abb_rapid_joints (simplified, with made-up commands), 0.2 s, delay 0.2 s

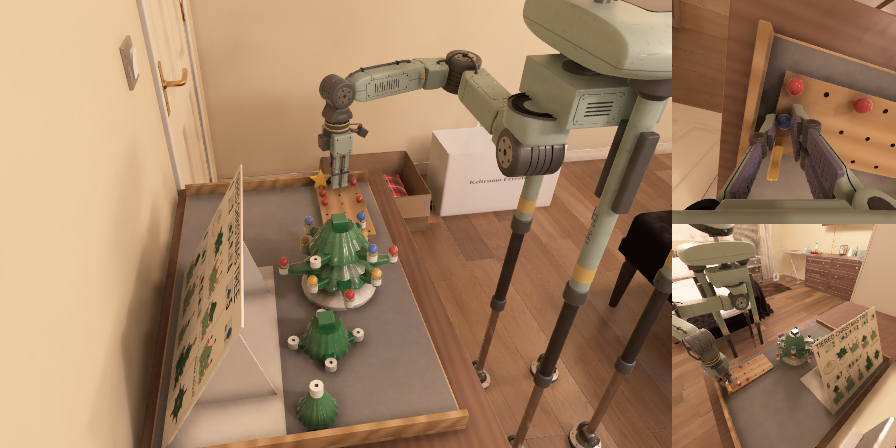R joints 91 97 -87 112 98 -90 6, 604 -261 47, 0 0 -100, -25 97 0, 18. Torso joints 599. Base. Camera 798 901 756, -13 -80 -59, -99 16 0
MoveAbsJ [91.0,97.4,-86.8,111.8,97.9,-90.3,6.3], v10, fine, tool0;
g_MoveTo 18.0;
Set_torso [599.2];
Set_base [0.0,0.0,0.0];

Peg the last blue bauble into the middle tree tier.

MoveAbsJ [91.0,97.8,-86.0,111.6,98.6,-90.9,6.2], v30, fine, tool0;
g_MoveTo 10.8;
Set_base [-0.2,-0.2,0.0];
